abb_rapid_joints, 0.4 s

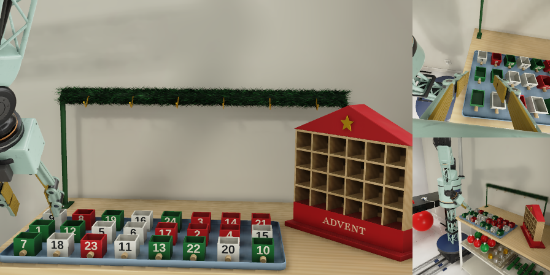R joints 39 65 142 87 33 -43, 376 -46 98, 3 67 -74, 100 -3 1, 80. Torso joints 341. Base. Camera 796 -1362 448, -4 99 -15, 100 4 1
MoveAbsJ [39.0,64.5,142.4,87.4,32.7,-42.7], vmax, fine, tool0;
g_MoveTo 80.1;
Set_torso [341.4];
Set_base [0.0,0.0,0.0];

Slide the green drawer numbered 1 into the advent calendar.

MoveAbsJ [38.4,65.0,142.2,88.1,32.0,-43.1], vmax, fine, tool0;
Set_base [0.0,-0.2,0.0];
